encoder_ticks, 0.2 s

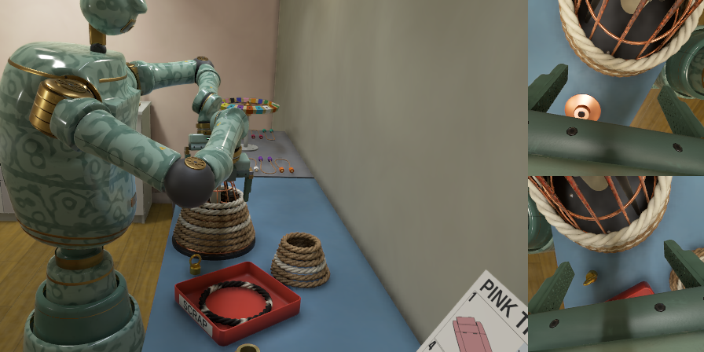R joints 77 30 -74 117 -136 109 123, 397 -49 170, -5 22 -97, 97 25 1, 109. L joints 107 50 -111 138 101 -75 35, 347 140 171, 6 -22 -97, -97 -26 0, 109. Torso joints 301. Base. Camera 422 -1169 598, 7 95 -31, 100 -5 6
2921,2388,1202,3375,500,3286,3451,109,3271,2621,790,3620,3200,1195,2445,109,301,0,0,2048

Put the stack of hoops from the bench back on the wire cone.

2985,2383,1235,3384,548,3342,3448,109,3358,2627,826,3628,3333,1158,2436,109,301,0,0,2048
